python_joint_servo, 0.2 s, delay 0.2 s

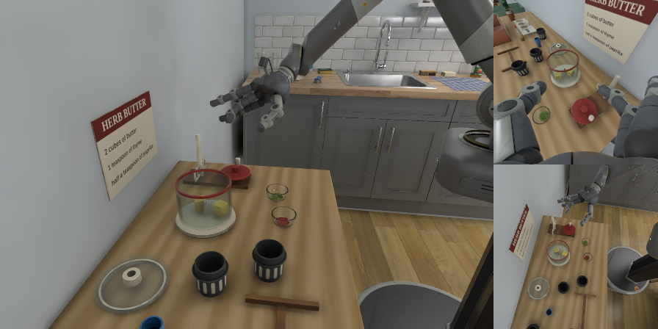R joints 5 31 9 105 55 67 -52, 638 257 200, 16 86 -49, 97 -22 -6, 98, tips 0 -67 176, 30 124 157, 0 54 178, -30 124 157. Torso joints 742. Base. Camera 203 935 468, 48 -76 -45, -84 -54 0
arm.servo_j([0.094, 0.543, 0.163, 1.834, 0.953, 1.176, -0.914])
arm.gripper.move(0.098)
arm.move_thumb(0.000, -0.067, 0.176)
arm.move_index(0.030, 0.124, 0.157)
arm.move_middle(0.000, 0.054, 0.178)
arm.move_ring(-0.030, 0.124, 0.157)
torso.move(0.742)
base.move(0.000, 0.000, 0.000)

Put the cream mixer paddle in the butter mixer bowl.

arm.servo_j([-0.187, 0.531, 0.001, 1.657, 0.879, 0.795, -0.317])
arm.gripper.move(0.066)
arm.move_thumb(0.000, -0.052, 0.176)
arm.move_middle(0.000, 0.035, 0.178)
